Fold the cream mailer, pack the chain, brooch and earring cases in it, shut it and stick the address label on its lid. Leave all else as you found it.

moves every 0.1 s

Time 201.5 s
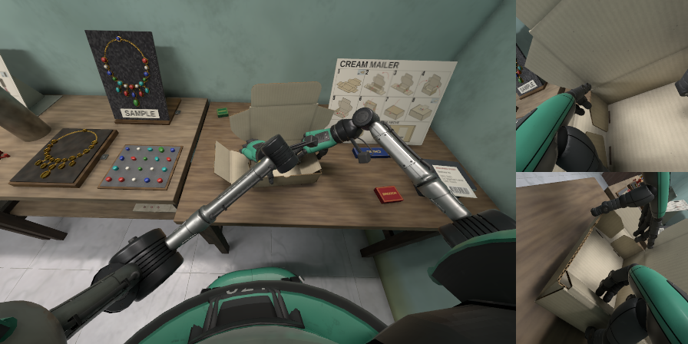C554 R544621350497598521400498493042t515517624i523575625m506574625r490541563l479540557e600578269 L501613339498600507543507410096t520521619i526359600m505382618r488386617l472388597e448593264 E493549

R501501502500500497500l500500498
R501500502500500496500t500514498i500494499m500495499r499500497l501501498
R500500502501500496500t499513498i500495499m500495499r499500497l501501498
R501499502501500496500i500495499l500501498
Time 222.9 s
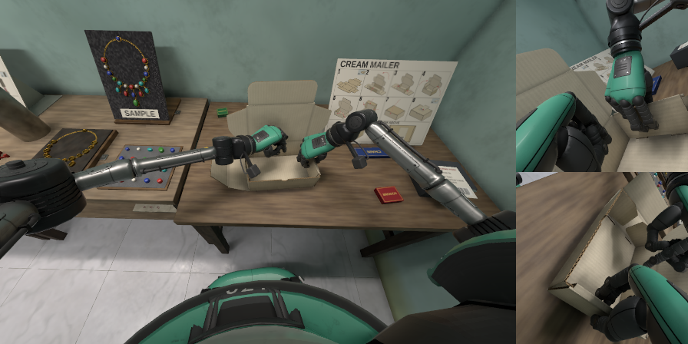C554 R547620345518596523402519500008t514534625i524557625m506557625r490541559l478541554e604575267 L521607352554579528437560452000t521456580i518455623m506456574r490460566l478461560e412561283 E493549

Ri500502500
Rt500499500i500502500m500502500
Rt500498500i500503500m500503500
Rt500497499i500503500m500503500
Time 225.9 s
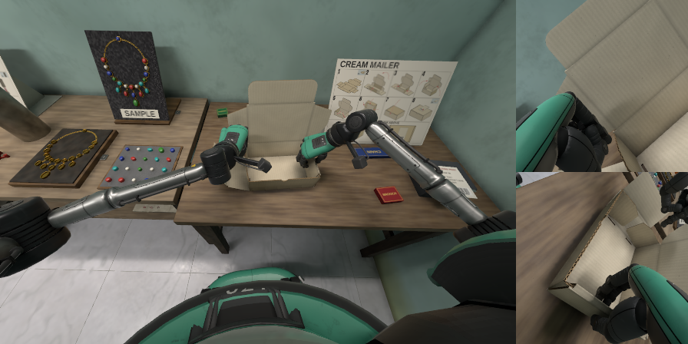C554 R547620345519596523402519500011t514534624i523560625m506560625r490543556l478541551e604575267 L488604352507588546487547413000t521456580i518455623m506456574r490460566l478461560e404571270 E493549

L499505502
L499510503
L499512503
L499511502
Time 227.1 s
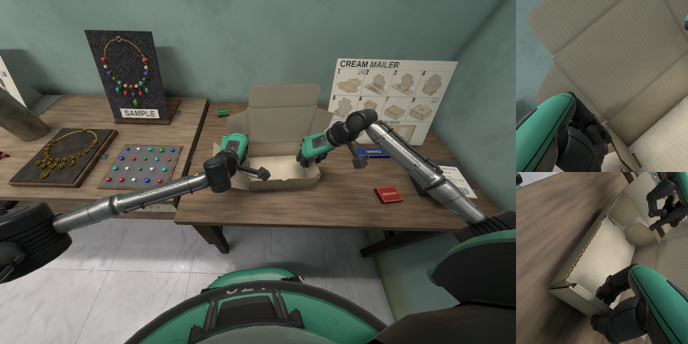C554 R547620345518596523402519500011t514534624i523560624m506560625r490543556l478541551e604575267 L488610351508588547487547413000t521456580i518454624m506456574r490460566l478461560e404573269 E493549

hold
Li499496501
hold
Rt500511497i500496499m499494498
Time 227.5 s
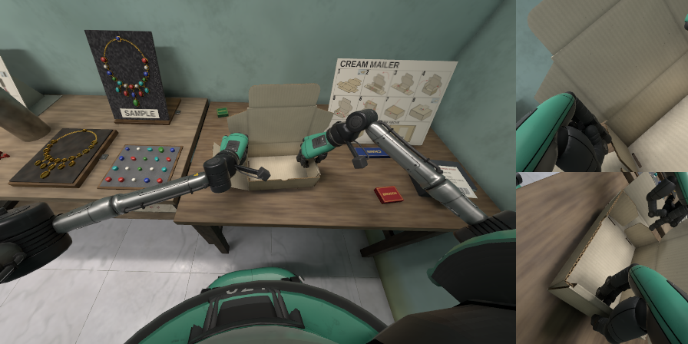C554 R547620345518596523402519500010t514534624i523559625m507559625r490543556l478541551e604575267 L488610351508588547487547413000t521456580i518454624m506456574r490460566l478461560e404573269 E493549

Rt502523491i499490496m499488494r500500501l500500501 L499504501
R499501501t504535483i497484493m498483491 L499505500i499495502
Rt505535481i497483492m499482490r499500500 Li499495502
Rm501482490l500500499
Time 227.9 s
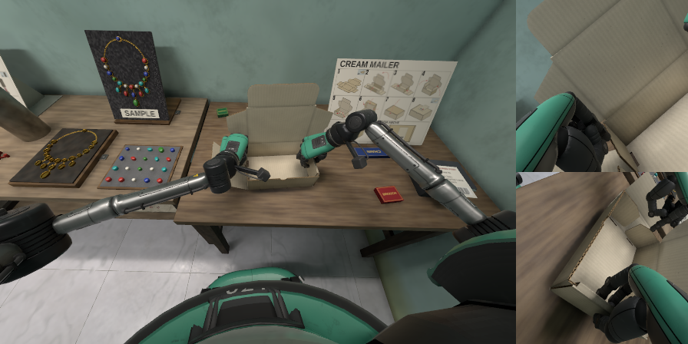C554 R546621345518596523402519500004t512537623i523556624m500557624r490542557l478541552e604575267 L488611351508588547487548413000t521456580i517450625m506456574r490460566l478461560e404574269 E493549

Rt507535481i497485493r500501499
Ri496486494 L499502502i500499500
R500500500 L500490501
L503478500
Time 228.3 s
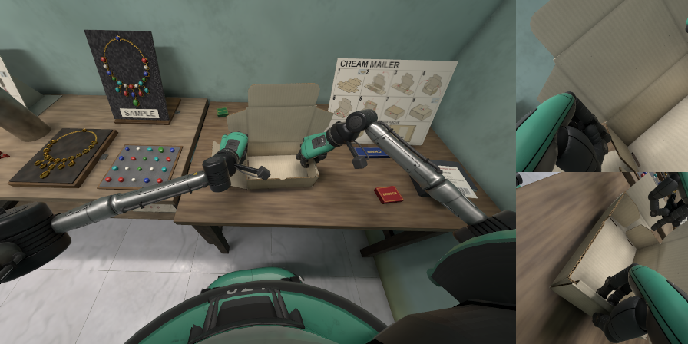C554 R546620345518596523402519500004t513538623i523556624m502557624r490543556l478541551e604575266 L488608350507588547487547413000t521456580i517452624m506456574r490460566l478461560e404573269 E493549

Rt505534481i497484492m503481489 L517481492501500500500i499498501
L533492482503501499500i500498501e519508507
Rt504534482i497483492m502482490 L543500477504502499500i500499500e526514507
Rm499483491 L546503475504502499500i500501500e530516505
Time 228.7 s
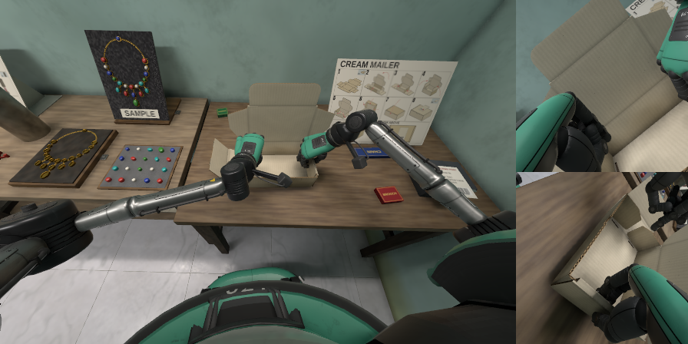C554 R546620345518596523402519500003t514538623i525556624m504556624r490543556l478541551e604575267 L502605343509586550486551415000t521456580i517453624m506456574r490460566l478461560e410576272 E493549

L546505474505502499500e532517503
L545503475506503499500i500499500e532515502
L545504475508504498500e532515500
Rm502483490 L545505475510504497500e531514498
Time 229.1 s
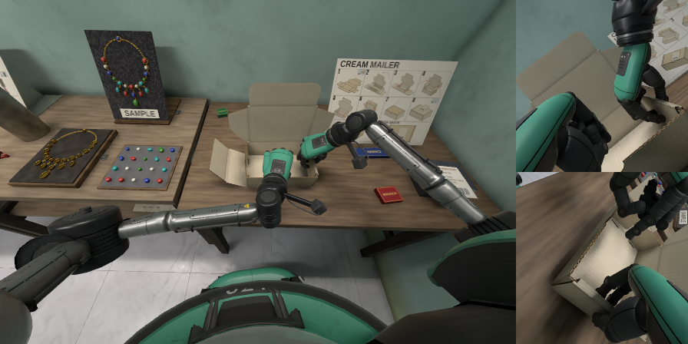C554 R546621345518596523402519500003t514538623i525556624m503556624r490543556l478541551e604575266 L519606334513581557483558420000t521456580i517452624m506456574r490460566l478461560e424583273 E493549

L544508475512506496500e530513495
L544512476515507496500e529512494
Rm499484491 L543517478517508496500e530511493
L539520481517508495500e529509493
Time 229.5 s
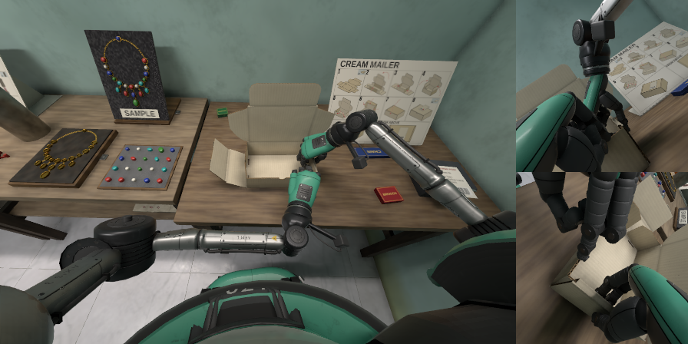C554 R547620345518596523402519500003t513537623i525555624m501556624r490543556l478541551e604575267 L541611324524564573480577439000t521456580i517449625m506456574r490460566l478461560e438588270 E493549

L524514488511506497500i499497501
Rt505535481m505481489 L509509496
hold
Li501505499
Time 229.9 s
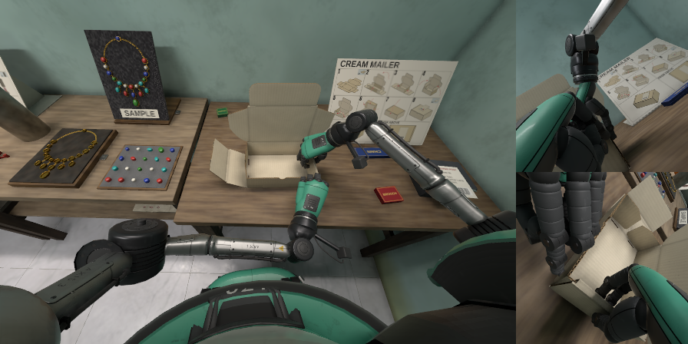C554 R546620345518596523402519500003t514537623i525555624m504555624r490543556l478541551e604575266 L545614322528559576479581445000t521456580i516448626m506456574r490460566l478461560e443589269 E493549

Rt503535481i495483492m501484491
hold
Rm499485492
Rt501536480m496487493 L499499500
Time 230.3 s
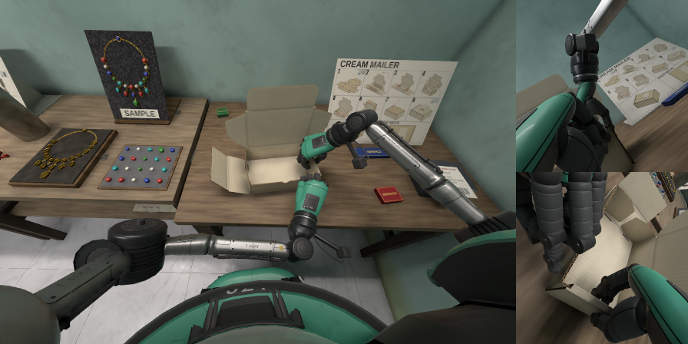C554 R546620345518596523402519500003t516537623i529554623m509556624r490543556l478541551e604575266 L545614322528559576479581445000t521456580i517452625m506456574r490460566l478461560e442589269 E493549

hold
L499500500
Rt504536480i491485492m500483490
hold
L500501501
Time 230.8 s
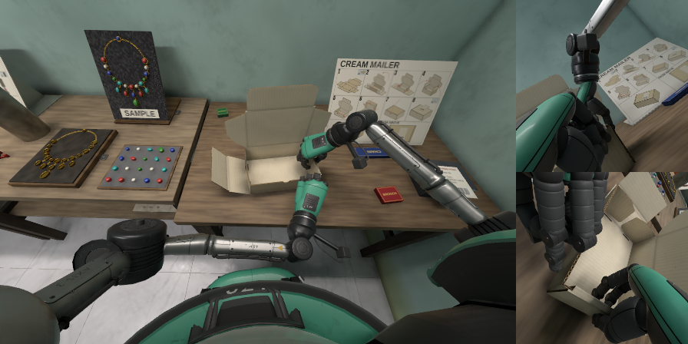C554 R546620345518596523402519500003t513537623i529553623m505556624r490543556l478541551e604575266 L545614322528559576479581445000t521456580i517452625m506456574r490460566l478461560e442589269 E493549

Rt505536480i491484491 L501502503
L502502505
L501501506
Rt506536480i495484492 L500500506
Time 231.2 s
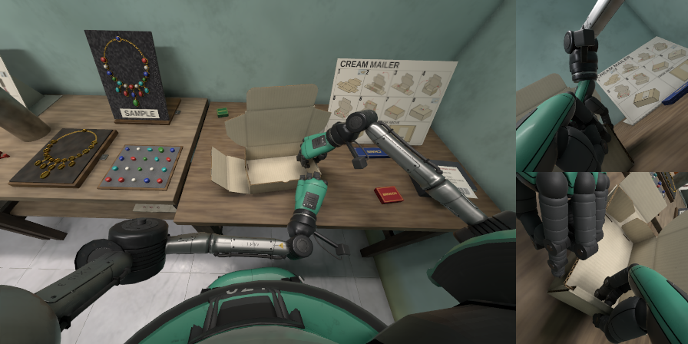C554 R546621345518596523402519500003t512537623i524554623m505557624r490543556l478541551e604575266 L545615324528559576479581445000t521456580i517452624m506456574r490460566l478461560e443589269 E493549

L499499507
L498500506
Li499497501
Rt507536480i493483491 Li499495502
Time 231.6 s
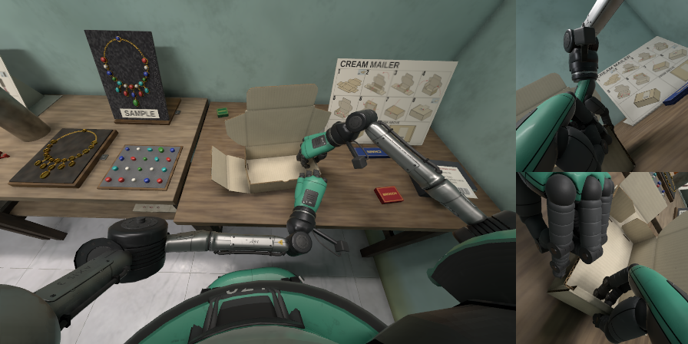C554 R546621345518596523402518500003t512537623i526554623m505557624r490543556l478541551e604575267 L545615325528559576479581445000t521456580i518457623m506456574r490460566l478461560e443589270 E493549

Li499494502
Li498493503
Rt507536480i492482490
L499500503i498492503
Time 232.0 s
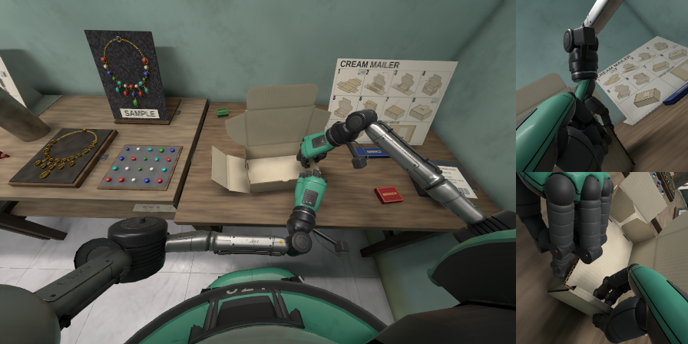C554 R546620345518596523402518500003t513537623i526554623m505557624r490543556l478541551e604575267 L545615325528559576479581445000t521456580i518456623m506456574r490460566l478461560e443589270 E493549

L499500504i498491503
R500500497t509536480i496483492 L499500506
R500500496 L498500509i498491503
R500500495i498484492m500482490 L498500510i498491503
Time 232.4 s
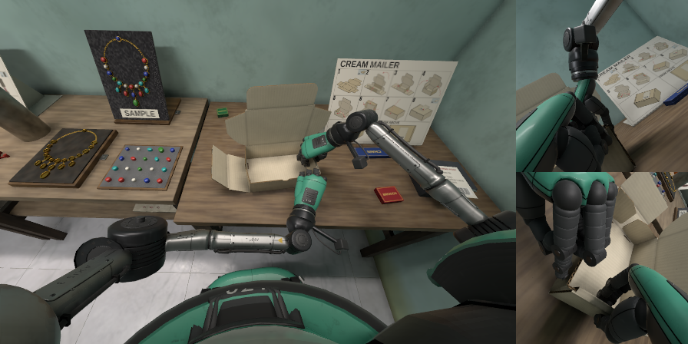C554 R547620345518596523402518500003t510537623i522554624m505557624r490543556l478541551e604575266 L545614326529559575479581445000t521456580i518459622m506456574r490460566l478461560e443588270 E493549

R500500495i499485493 L498501510
Ri496483491m499484491 Li497485505
Ri492481490m498486493
Rt511537480i497484492m496488494 Li497483506
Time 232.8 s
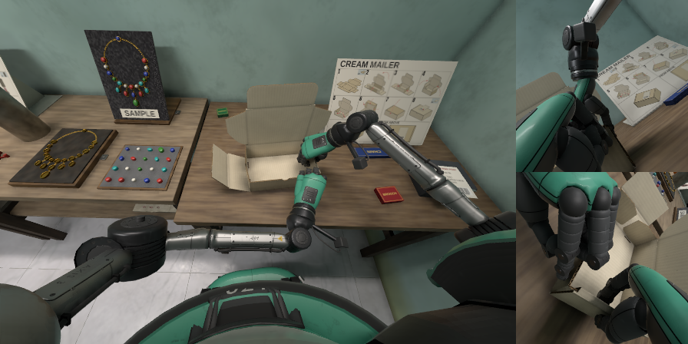C554 R547620345518596523402518501003t509537623i521554624m507556624r490543556l478541551e604575266 L545614327529559575479580444000t521456580i519460622m506456574r490460566l478461560e443588270 E493549

Ri500486493 Li497483505
Rt514537480i500486494m499485492 Li497482505
Ri502487494m500483491 Li497482505
Rt515536480i498484492m498485492 L498500507499499500500
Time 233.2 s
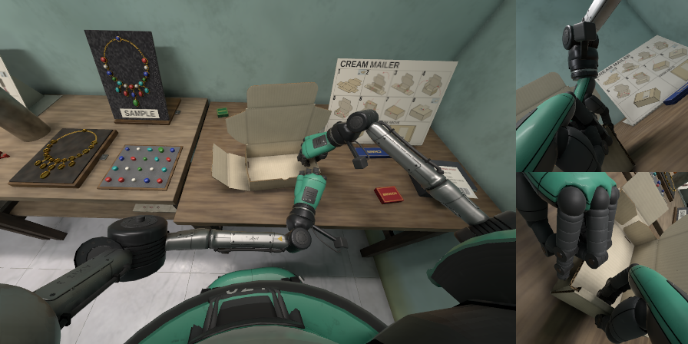C554 R547620345518596523402518500003t508537623i522554624m504556624r490543556l478541551e604575266 L545615327529560575479580444000t521457580i518458622m506456574r490460566l478461560e443588270 E493549

R499501494 L498499508497499501500i497482505
R499501493t516537479i499486493m503481488 L498498509495500503500i497481505
R498501493i502488495m504480487 L499498509494500503500
R498501493m503481488 L498497509494499503500i496479505
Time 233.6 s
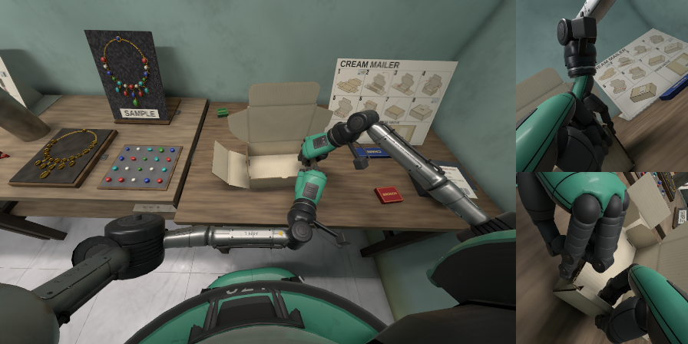C554 R547620345518595523402519500003t508537623i520554623m505555623r490543556l478541551e604575266 L545614328527566570477575438000t521457580i519460622m506456574r490460566l478461560e442588271 E493549

Rt511537480i500485493m500485492 L498498510495499503500i496477506
L498498510496499502500i496475506
Li495474506
Li495472507
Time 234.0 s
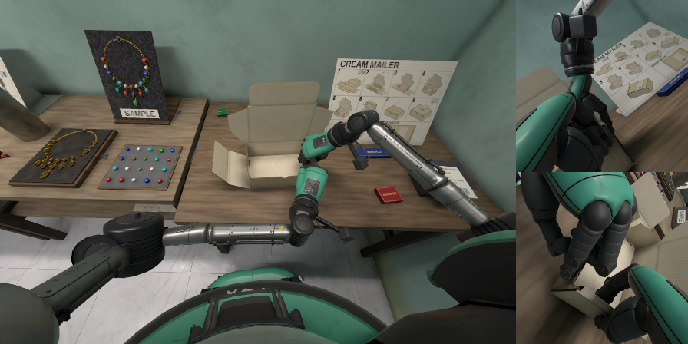C554 R547620345518595524402518501003t509536623i524554623m509555623r490543556l478541551e605575266 L545614328526571565475570433000t521457581i519460621m506456574r490460566l478461560e442587272 E493549

Li495471507
Li495470507
Li495468507
Li495467507
Rt510532485i497489495m496488494
R498503493t509528487i497491496m496490495 L497502508i495467506
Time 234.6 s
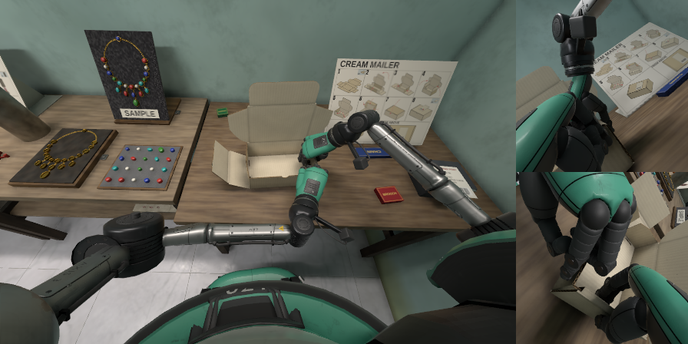C554 R547620345518595524402518501003t508536623i523554623m508555623r490543556l478541551e605575266 L545613328526571565475570433000t521456580i518458622m506456574r490460566l478461560e442587272 E493549

Rt510525490i498493497m498491496 Li494466506
R498502494t510523491i499493497m500492496 Li494466506
Rt510522492i500494498m500493497 Li494465505
Rt510521493
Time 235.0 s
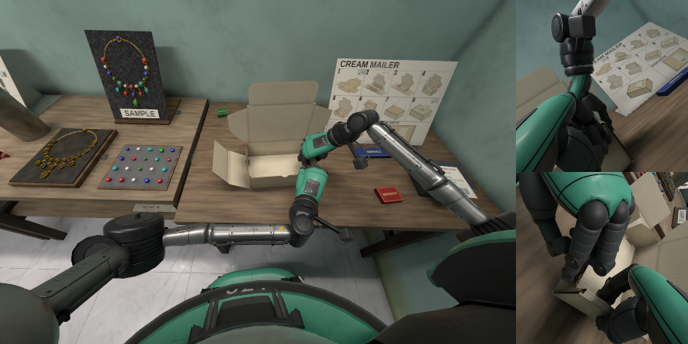C554 R547620345518595524402519501004t507536623i523554624m506555623r490543556l478541551e604575266 L545614328526571565475570433000t521456580i518455624m506456574r490460566l478461560e442587271 E493549

Rt510520493i499495498
Rt510519493m499494497 Li495470503
hold
Ri499496498 L499500502i496472502e500497503
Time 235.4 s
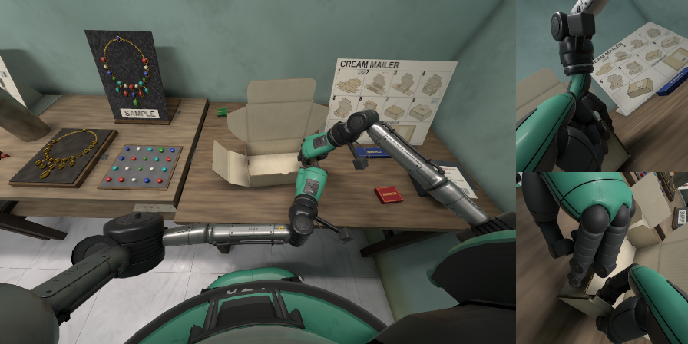C554 R547620345518595524402519501004t506536623i522554624m506556624r490543556l478541551e605575266 L545614328526571565475570433000t521456580i516448626m506456574r490460566l478461560e442587272 E493549

R499502496 L499498494
Rt510518494 L495496490499499500500i497478502
R499503496 L487494491497499500500i498484501
L475492497495497501500i498491500
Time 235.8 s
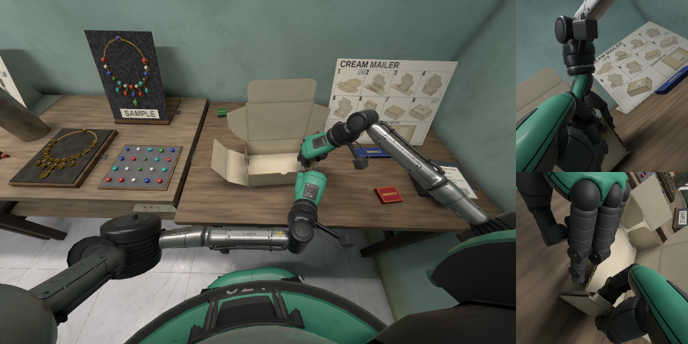C554 R547620344518596523402519500004t508536623i522555624m505556624r490543556l478541551e604575266 L543613324525573564475569432000t521456580i515434628m506456574r490460566l478461560e439587271 E493549

Rt508517494 L463491504492495502500i499495500e471495501
L455491509491494503500i499497500e466492502
Rt504517494i499491497 L453491510490494503500i500505499e465490500
L453491509490494503500i502514498e466490498
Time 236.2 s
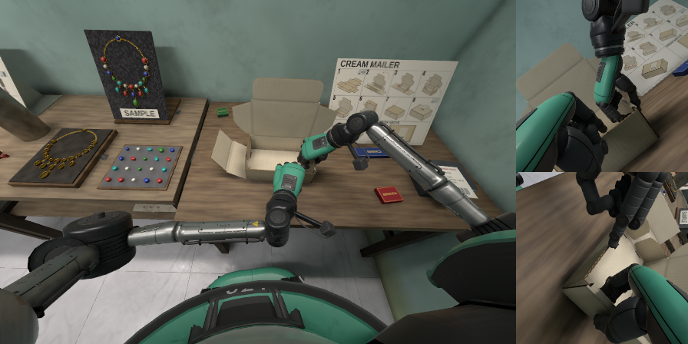C554 R547621344518596522402519500005t510536623i523557624m505556624r490543556l478541551e605575265 L525610326518581556479559422000t521456580i515436628m506456574r490460566l478461560e426585271 E493549

L453490509490494503500i502514497e467488497
L453492510490494503500i501509498e468487497
L454491510490494503500i501505498e469485496
Rt503517494m500494498 L454491510490494503500e471484495
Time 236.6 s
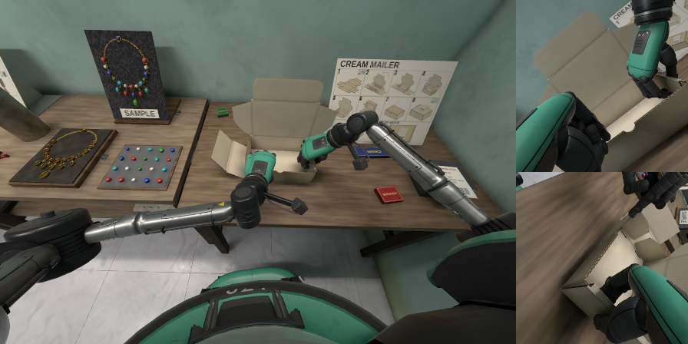C554 R547621344518596522402519500005t510536623i523557624m505556623r490543556l478541551e605575266 L505606330510589545484546413000t521456580i517451625m506456574r490460566l478461560e412579269 E493549

L454491510491494503500i500501500e472483495
L464494507493495502500e479486496
Rt502517494 L482497503496497501500
hold
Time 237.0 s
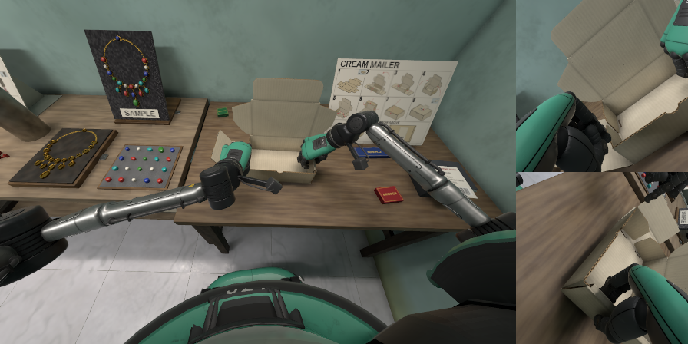C554 R547621344518596523402519500005t510536623i523557624m506555624r490543556l478541551e605575266 L490604332505593536489536408000t521456580i517453624m506456574r490460566l478461560e403573267 E493549

R500500500
hold
hold
Rt501517494
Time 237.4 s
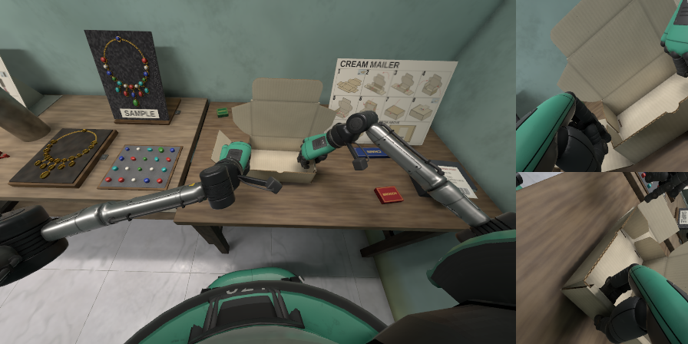C554 R547621344518596523402519500005t509536623i523557624m506555624r490543556l478541551e604575266 L490604332505593536489536407000t521456580i517452624m506456574r490460566l478461560e403574268 E493549

hold
hold
R500500500500502500500 L498499511501506500500
R500500500500505500500 L495498522501512500500
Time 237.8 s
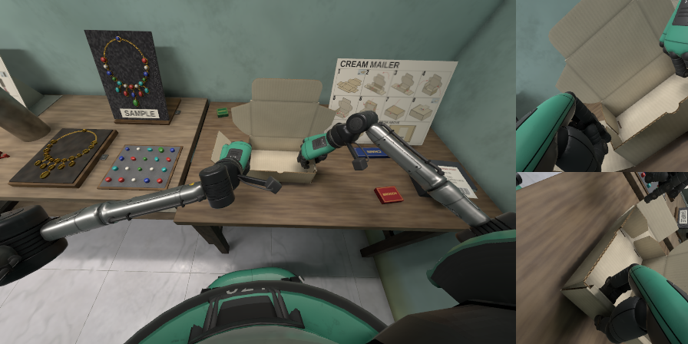C554 R547621344519596522402519502005t509536623i523557624m506556624r490543556l478541551e604575266 L490604334506593536486536408000t521456580i517452624m506456574r490460566l478461560e402573268 E493549

R499499500500507500500 L493499525501512500500
R499499500500507500500 L494501520501510500500
L497501512501506500500
hold
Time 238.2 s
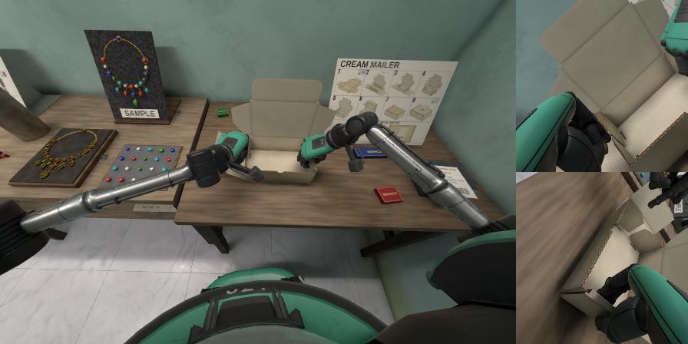C554 R547621344520596521402519510004t508536623i523556624m506556624r490543556l478541551e605576265 L488604342510593535473537411000t521456580i517452624m506456574r490460566l478461560e398569268 E493549

Rt501516494m500494497
hold
hold
L499505500
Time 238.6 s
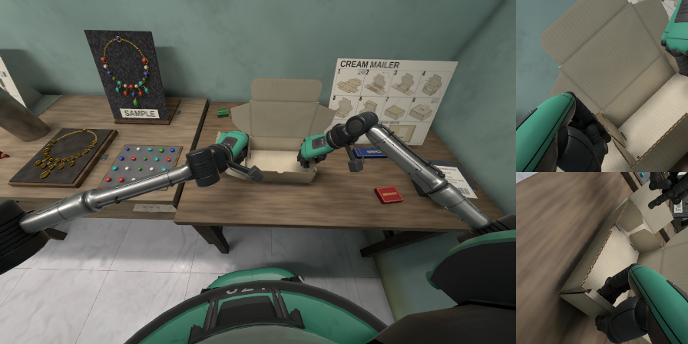C554 R547621344520596521402518510004t507536623i523556624m506556624r490543556l478541551e605576265 L488604342511593536473537411000t521456580i517452624m506456574r490460566l478461560e398569268 E493549

L499511500
L499513500
L499512501
L499510502
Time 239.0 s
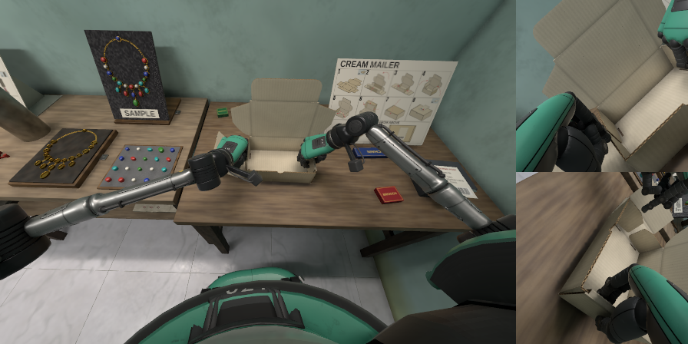C554 R547621344520596521402518510004t507536623i523556624m506556624r490543556l478541551e605576265 L488608342510593536473537411000t521456580i517452624m506456574r490460566l478461560e398570266 E493549

L500508502
R500500500 L500508502
L499510503
L499511503
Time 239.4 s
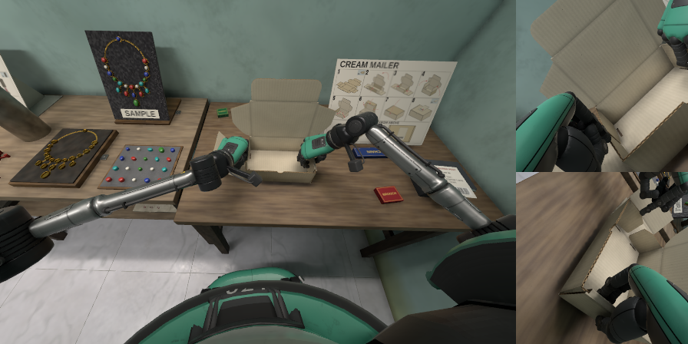C554 R547621345520596521402518510004t507536623i523556624m506556624r490543556l478541551e605576265 L488610344511592537473538412000t521456580i517453624m506456574r490460566l478461560e399571267 E493549

hold
hold
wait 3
Rt501514496i499494498m500495498 L498512501
Rt502512496m500496498 L498513501i500498501e500500501
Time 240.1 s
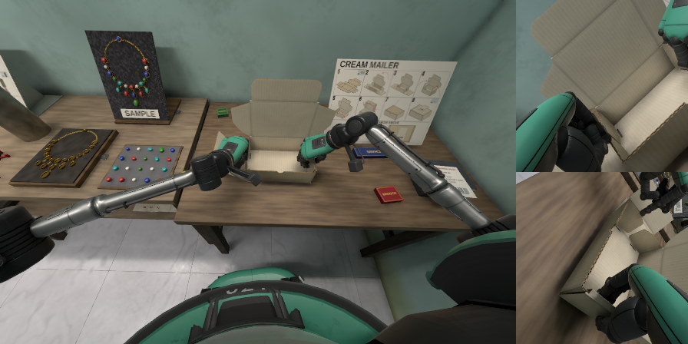C554 R547621344520596521402518510005t507536623i523556624m506556624r490543556l478541551e605576265 L488610344512592537473539412000t521456580i517454624m506456574r490460566l478461560e399571267 E493549

Rt502511497i499495498m500496499
Rt503510497m500497499 L499512501i500498501
hold
Rt502510497i500496499
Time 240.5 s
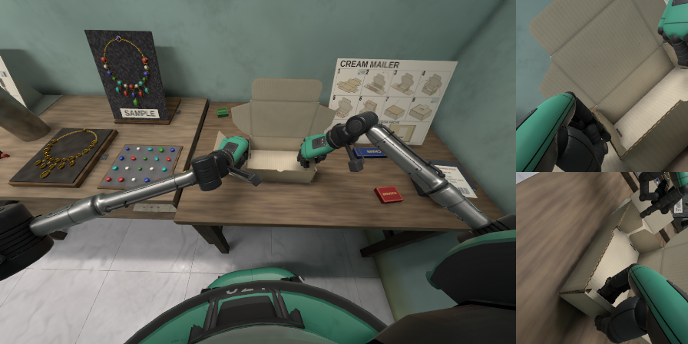C554 R547620344520596521402518510005t508536623i523556624m507556624r490543556l478541551e605576265 L488611344511592537473539412000t521456580i517450625m506456574r490460566l478461560e399571267 E493549

hold
Rt502509497
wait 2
Li499501499
R500501501 Li499502499
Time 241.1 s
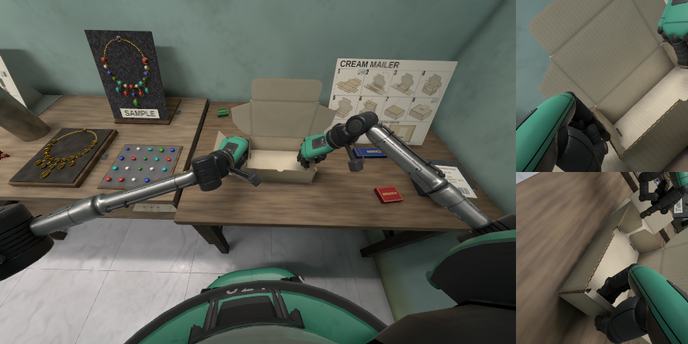C554 R547620344520596521402519510005t508536623i523556625m507556624r490543556l478541551e605576265 L488611345511592537473539412000t521456580i517450625m506456574r490460566l478461560e399571267 E493549

hold
Li500503499
R500500501
Li500504499
R500500502497500499500t502511497i499495498
R500500503492500498500
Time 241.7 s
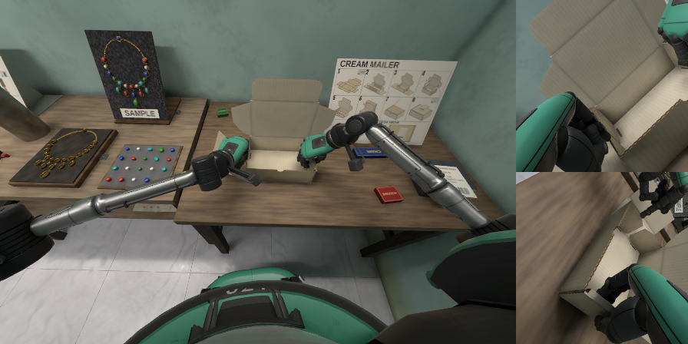C554 R547620345521596520402519510005t509536623i523556625m507556624r490543556l478541551e604576266 L488611345511592537473539412000t521456580i517450625m506456574r490460566l478461560e399571267 E493549

R500500503488500498500t501512497i499494498m500495499 Li500504498
R500500503487500498500
R499500503487500498500t501512496 Li501505498
R499499503487500498500i499493497 Li501506498
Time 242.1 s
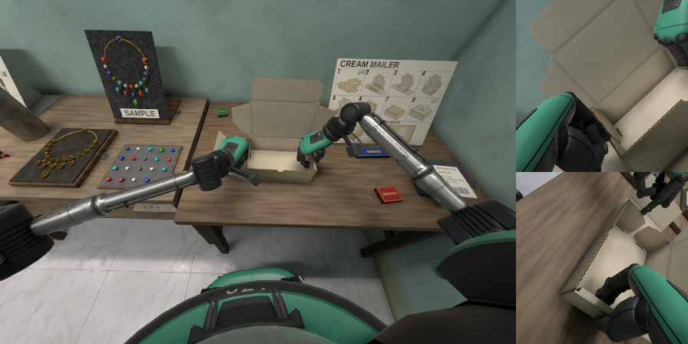C554 R547620345523597502403523506005t509536624i523556625m507556625r490543556l478541551e599576273 L488611345511592537473539412000t521456580i517451625m506456574r490460566l478461560e399571267 E493549

R500499502490499499500 L499501499
R500500501495499499500 L498484499i501508497
L509474497500501500500
L528477492503502499500i500501500
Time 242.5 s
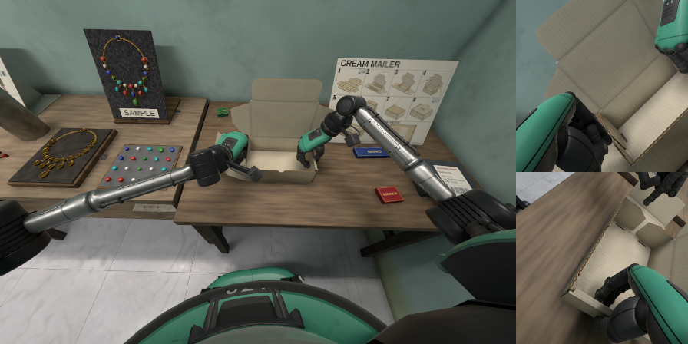C554 R547620344525597494403525503005t509535624i524555624m507555625r490543556l478541551e596575277 L489605344511592536472538412000t521456580i518458622m506456574r490460566l478461560e399569268 E493549

L543489485505502498500i499495502e525511512
L550496481507502497500i499495502e531517510
L552499480509503497500e534520507
L553502480509503497500e537521505
